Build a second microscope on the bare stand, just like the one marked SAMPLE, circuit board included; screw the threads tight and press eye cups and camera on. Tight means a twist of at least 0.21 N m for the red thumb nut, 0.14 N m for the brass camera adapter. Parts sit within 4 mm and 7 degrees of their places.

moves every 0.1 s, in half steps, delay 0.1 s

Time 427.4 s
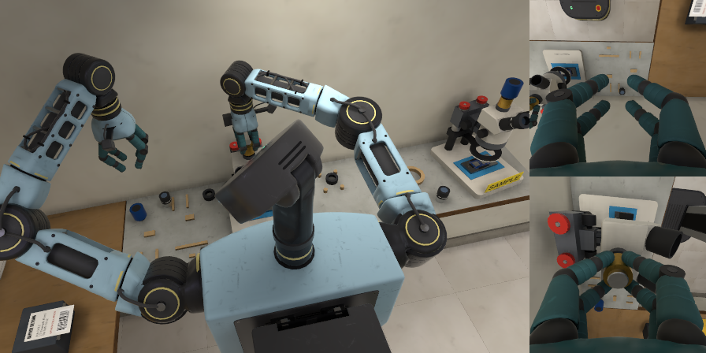C547 R473684451500600500518500402007t519489630i519512630m481513630r481488630e540640416 L411647404500600500402500481021t518518631i519482631m481482631r481518631e383628343

R501498497498658501500
R502496499498656501500
R504496499500656500500e496490495
R504498499500656500500
R503498497500656500500
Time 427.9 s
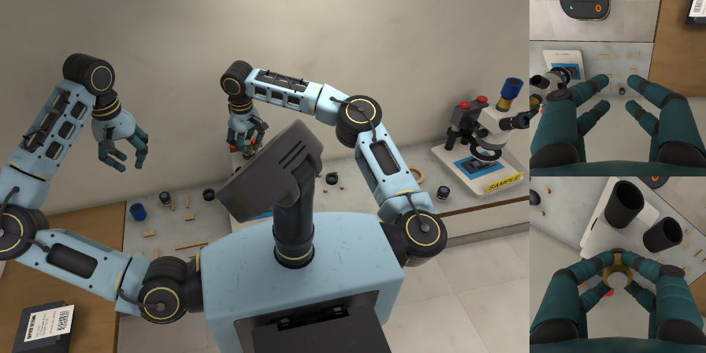C547 R473684451500600500421500439007t519489629i519512630m481512630r481488630e540639415 L411647404500600500402500481021t518518631i519482631m481482631r481518631e383628343

R503498497501656502500e499488496
R503498497501656502500
R503496497501656502500e495484493
R503496497500658500500
R503498497500658500500
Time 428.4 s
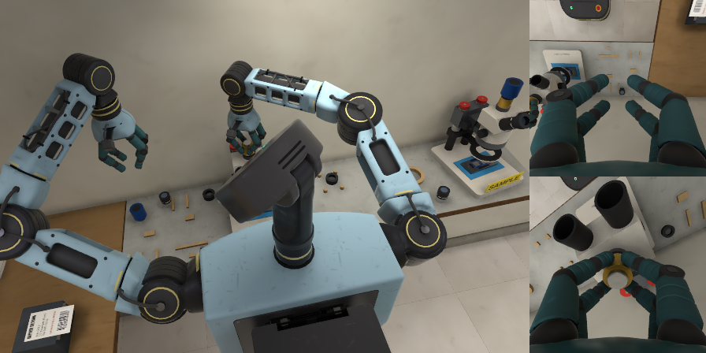C547 R473684451500600500405500533006t519489629i519511630m481512630r481488630e541637415 L411647404500600500402500481021t518518631i519482631m481482631r481518631e383628343

R503498497501656502500e495484493
R503498497501656502500
R503498497501656502500
R503498497501656502500
R503498497500656500500e493488492
